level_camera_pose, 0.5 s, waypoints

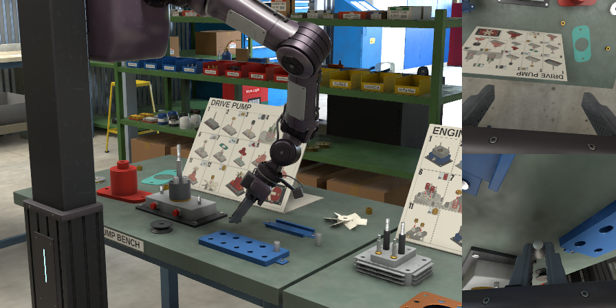R 10 536 1572, -58 81 5, -8 1 -100, 14. L -44 24 1959, 0 100 0, -74 0 68, 110. Base. Camera 574, 0 23 97, 100 1 0
R503634643442581505492501400014 L489506740500600500426500568110 B500500500

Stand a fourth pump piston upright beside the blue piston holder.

R503633642471596493524500403010
